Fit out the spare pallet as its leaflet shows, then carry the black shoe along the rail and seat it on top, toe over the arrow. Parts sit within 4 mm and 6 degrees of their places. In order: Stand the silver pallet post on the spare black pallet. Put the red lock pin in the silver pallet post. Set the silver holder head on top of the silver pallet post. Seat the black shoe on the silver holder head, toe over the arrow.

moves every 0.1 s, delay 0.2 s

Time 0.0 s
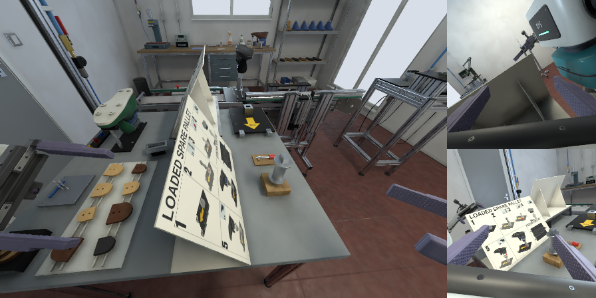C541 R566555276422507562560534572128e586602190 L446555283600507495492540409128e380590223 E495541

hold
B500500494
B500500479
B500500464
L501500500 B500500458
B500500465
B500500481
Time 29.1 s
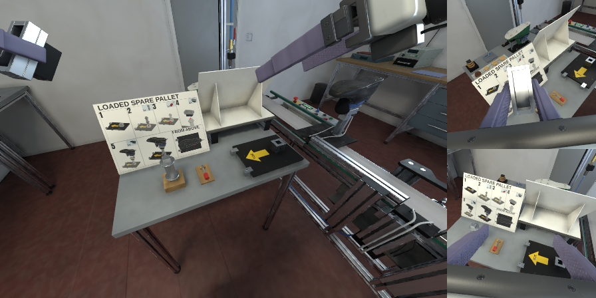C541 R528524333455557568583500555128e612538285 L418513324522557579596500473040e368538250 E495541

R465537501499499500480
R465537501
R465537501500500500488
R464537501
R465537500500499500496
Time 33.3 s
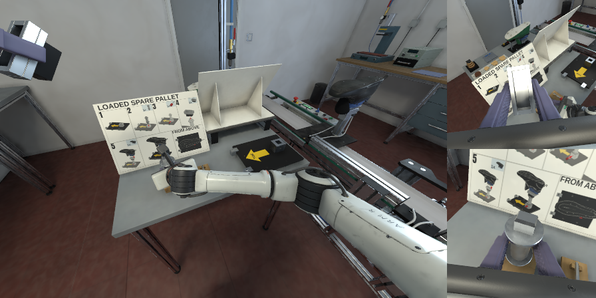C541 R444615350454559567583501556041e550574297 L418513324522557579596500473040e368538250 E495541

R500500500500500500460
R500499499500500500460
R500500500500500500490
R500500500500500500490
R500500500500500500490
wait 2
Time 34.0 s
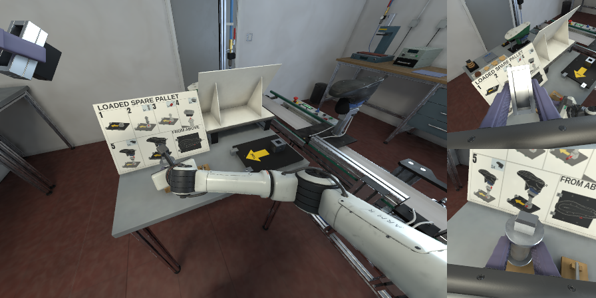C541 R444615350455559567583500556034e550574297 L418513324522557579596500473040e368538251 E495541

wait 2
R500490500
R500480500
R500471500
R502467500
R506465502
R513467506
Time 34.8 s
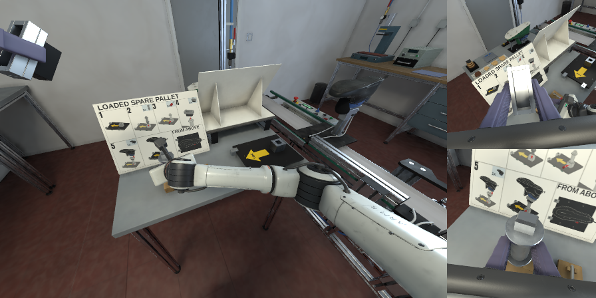C541 R445606350454559567583501556034e550569299 L418513324522557579596500473040e368537250 E495541

R526476511
R538486515e536491504
R545494518e543493501
R547497519e544495498
R548498519
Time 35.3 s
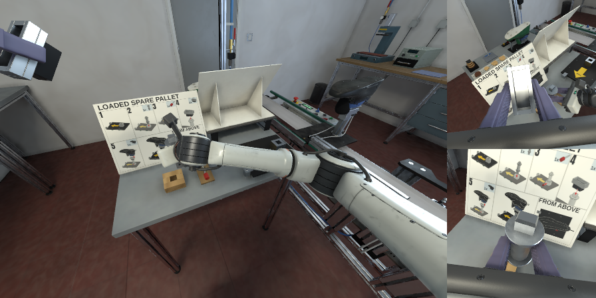C541 R456594354455559567583500556034e561564301 L418513324522557579596500473040e368538250 E495541

R548498519
R548499519
R547499519
R547499519e535490488
R548499519
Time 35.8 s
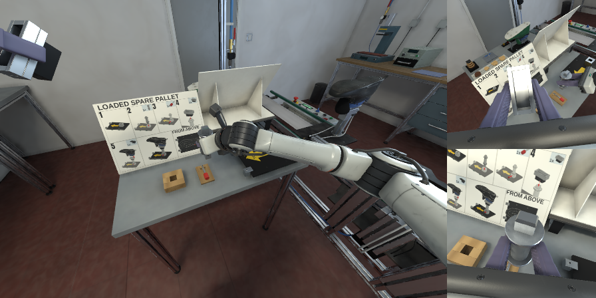C541 R482593365454559567583501556034e584562297 L418513324522557579596500473040e368537250 E495541

R548498519
R548498519
R548498519
R548498519
R547498519e520491486
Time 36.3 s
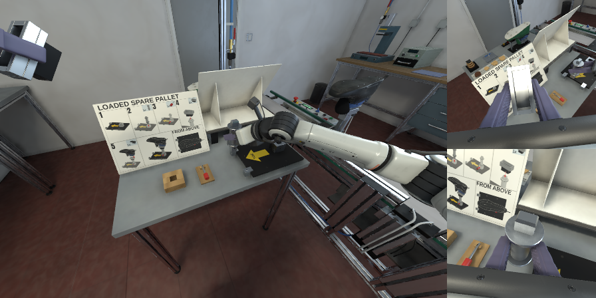C541 R511593376454559566583501556034e605557287 L418513324522557579596500473040e368538250 E495541

R548498519e517490488
R548499519500501500500e514492489
R548499519e511494491
R548498519
R547498519
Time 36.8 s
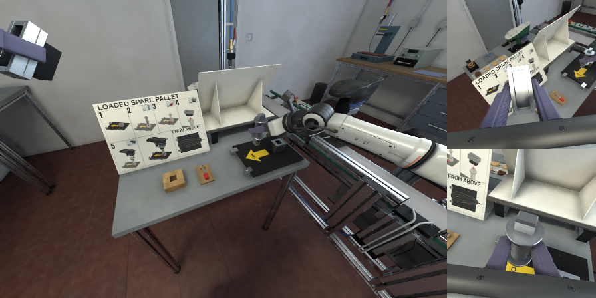C541 R538593387454559566583502556034e614553281 L418513324522557579596500473040e368538250 E495541

R545500518501501499500
R540504515
R526510509
R510513504
R501509501
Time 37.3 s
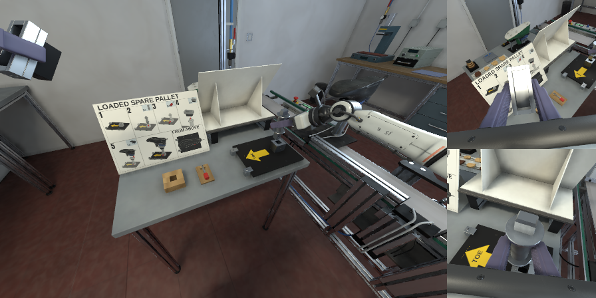C541 R562593396455559567583501555034e615554279 L418513324522557579596500473040e368537250 E495541

hold
hold
hold
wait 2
R501500499500499500500
R501502498
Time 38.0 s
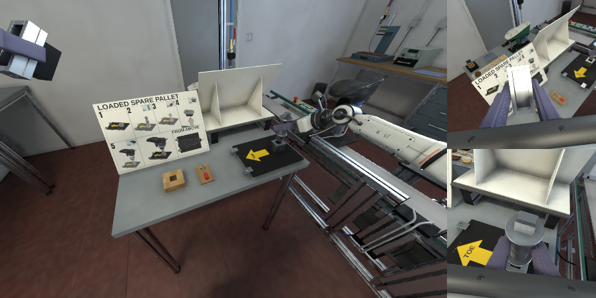C541 R563597397455559567583500555034e615555279 L418513324522557579596500473040e368537250 E495541

R500504498
R500504499
R500504499
R500504500
R500505500
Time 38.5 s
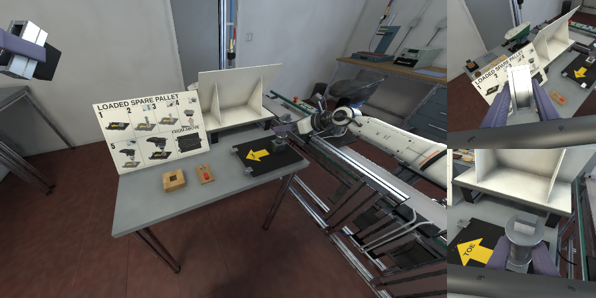C541 R563599396455559567583500556034e615556279 L418513324522557579596500473040e368537250 E495541

R500505499
R501504499
R501504499
R500504499
R500505499
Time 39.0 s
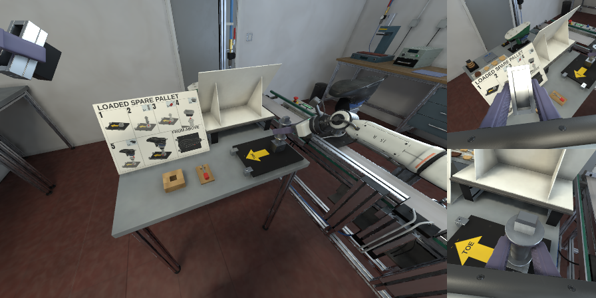C541 R563602396454559567583500556034e614558279 L418513324522557579596500473040e368537250 E495541

R500505499
R500505499
R501504500
R501504500
R500504499
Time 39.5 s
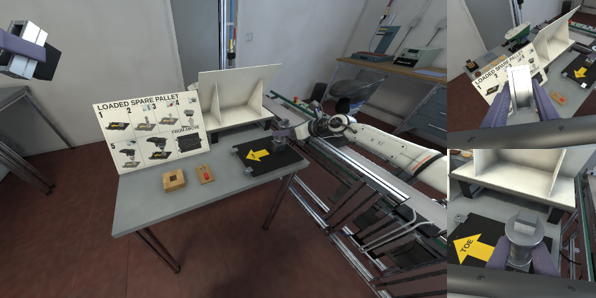C541 R563605396454559567583500556034e614559279 L418513324522557579596500473040e368537250 E495541

R500505499
R500505499
R500505499
R500504499
R501503499
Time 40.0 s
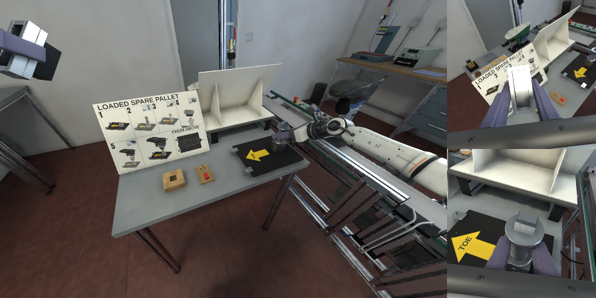C541 R563609396454559567583500556034e613560279 L418513324522557579596500473040e368537250 E495541

R501502499
hold
hold
R500499500
hold
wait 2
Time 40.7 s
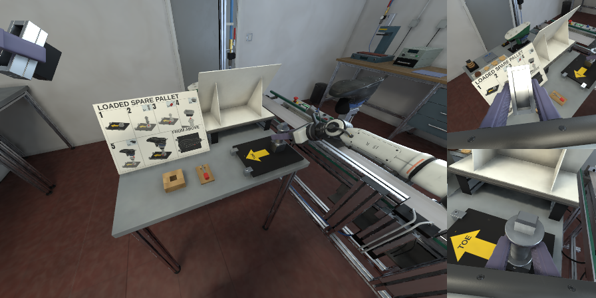C541 R563609396454559567583501556034e613561279 L418513324522557579596500473040e368537250 E495541

hold
hold
hold
hold
R500500500500500500536
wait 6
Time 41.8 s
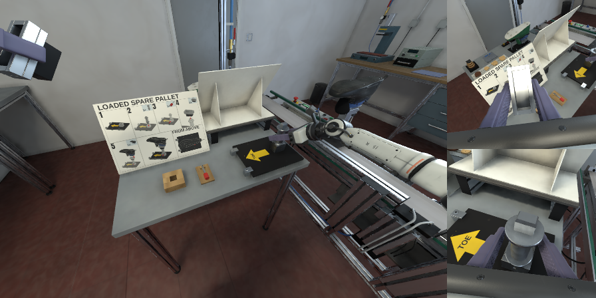C541 R563609396454559567583501556070e613561279 L418513324522557579596500473040e368537251 E495541

hold
R505495492
R511490484
R516483478
R517479475500499501500
R518477474
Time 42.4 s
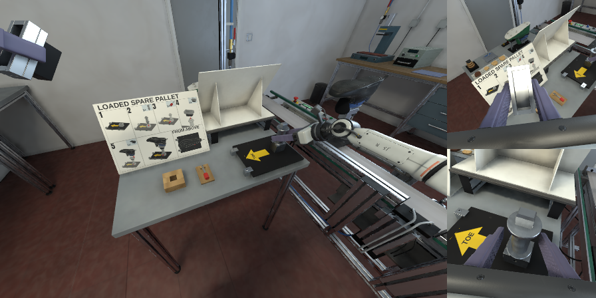C541 R567605390455559567583500556070e619558274 L418513324522557579596500473040e368538251 E495541

R517477473500500500491
R509477471500501500500
R498479470499503500483
R478491474498504499500
R460504479498504499481
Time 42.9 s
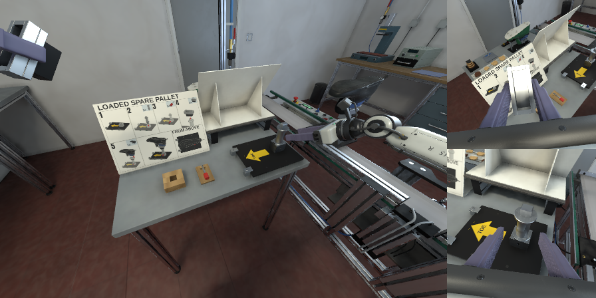C541 R573594377456559568584500555070e628551262 L418513324522557579596500473040e368538251 E495541

R452512481499504500500
R452514481499503500500
R452515480499503500500
R453514481499503500490
R453514481499502500500e484518520
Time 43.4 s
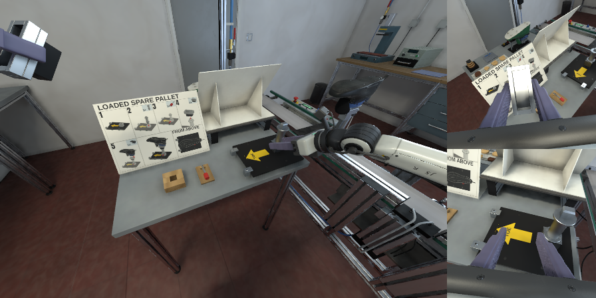C541 R548598364462561570588500548051e627554263 L418513324522557579596500473040e368537251 E495541

R453514481500502500500e480519522
R453515480500503500500
R453515480
R453515481499502500500
R455515482499502500500e464524522
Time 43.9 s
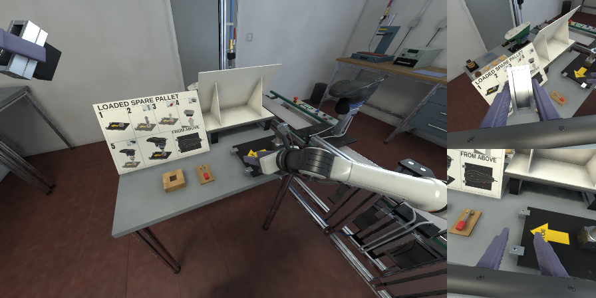C541 R525605354465561571590500544050e618563273 L418513324522557579596500473040e368537251 E495541

R462513484499502500500e468519517
R469509487e473512514
R471509487499501500500e476491522
R468510486e472463536
R464512485500502500500e460458539
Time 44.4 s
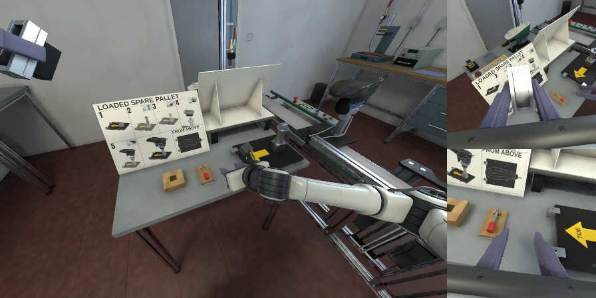C541 R501613345468562571592501540050e597573286 L418513324522557579596500473040e368537251 E495541

R467512486499502499500e457472529
R474509488499501499500e466489516
R483506492499501500500e479498507
Re491501502
R499501499
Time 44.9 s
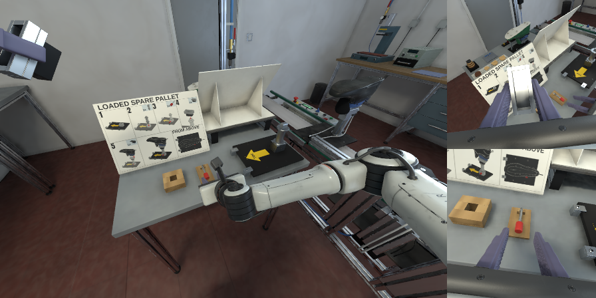C541 R486618339471562572593500538050e579561300 L418513324522557579596500473040e368537251 E495541

hold
hold
R498504506
R496509512
R494512515
R494512517e491500502
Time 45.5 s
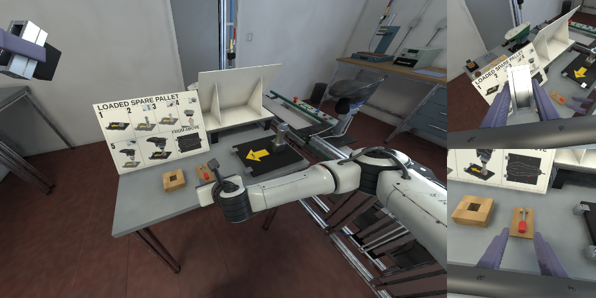C541 R485619340471563572593500537050e578561300 L418513324522557579596500473040e368537251 E495541

R495511515e491499502
R495510512e493499502
R496509509
R497506508
R499503504
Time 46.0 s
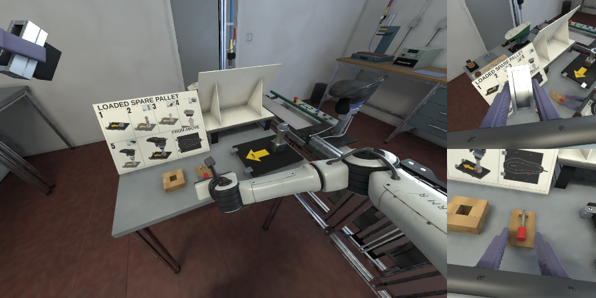C541 R482625348471563572593500538050e574562301 L418513324522557579596500473040e368537251 E495541

R499501501
hold
hold
R500500500500500499460
R500500500500500499460
R500499500500500500460
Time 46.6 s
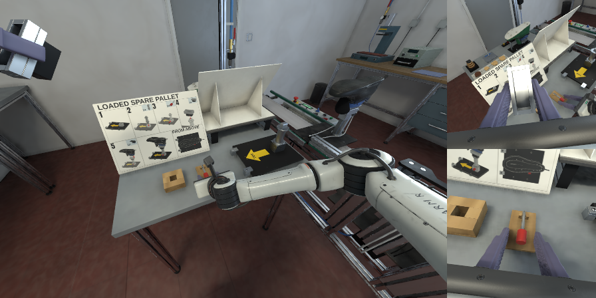C541 R481627350470563572593500538050e573562300 L418513324522557579596500473040e368537251 E495541

hold
R501500500500500500460
R501500500500500500473
hold
hold
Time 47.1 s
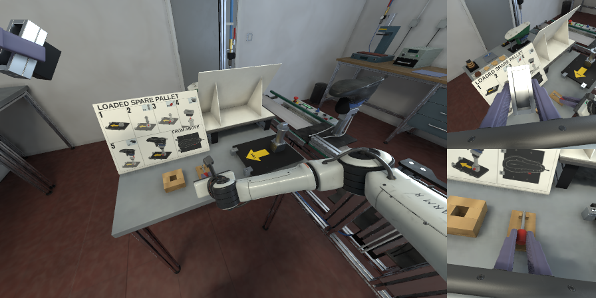C541 R481627350471563572593500538019e573562301 L418513324522557579596500473040e368537251 E495541

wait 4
R500491500
R500481500
R502472500e504481504
R508470501e510479503
R522476503e524483498
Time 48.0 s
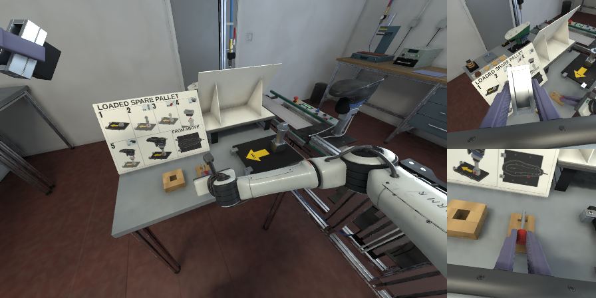C541 R481621350471563572593500538018e574558301 L418513324522557579596500473040e368537251 E495541

R537486504e537488492
R546493506e544488487
R550499506
R551501506
R551501506
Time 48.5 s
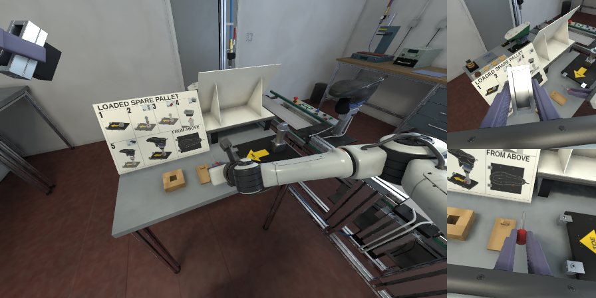C541 R499612352471563572593500538018e594551296 L418513324522557579596500473040e368538250 E495541

R551501506e540490473
R551501506e537489471
R551501507e534490469
R551502506
R551501507
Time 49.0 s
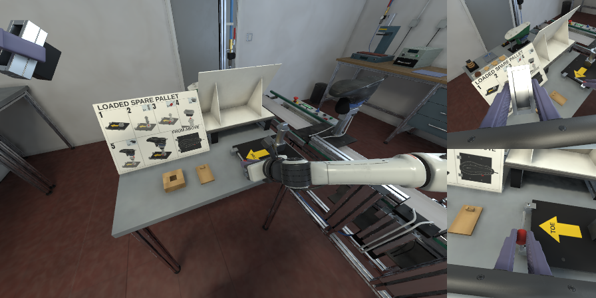C541 R527612355471563572593500538018e616546280 L418513324522557579596500473040e368537251 E495541

R550501507
R548501507
R546503508e515491476
R541505510
R536506512
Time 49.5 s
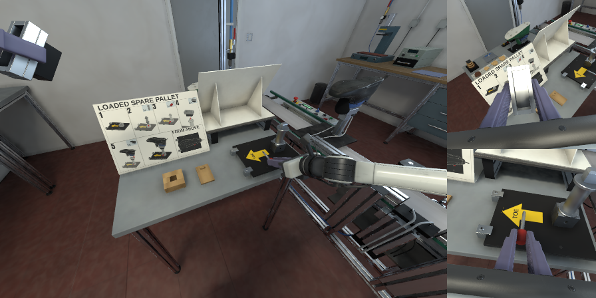C541 R555614359471563572593500538018e628543263 L418513324522557579596500473040e368538250 E495541

R532509513
R527510515
R522510513
R516507511
R509503506
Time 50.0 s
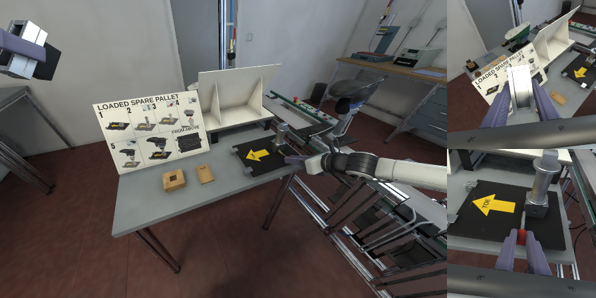C541 R573618366471563572593500538018e629541261 L418513324522557579596500473040e368537251 E495541

hold
hold
R500500500
hold
R500501501500499500500
R501502501
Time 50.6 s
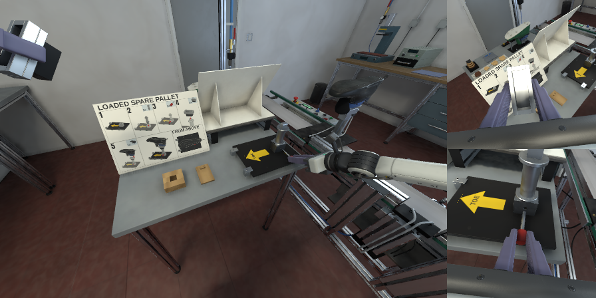C541 R576620368471563572593500538018e629541262 L418513324522557579596500473040e368537251 E495541

R501502501
R500501500
hold
hold
R499500501
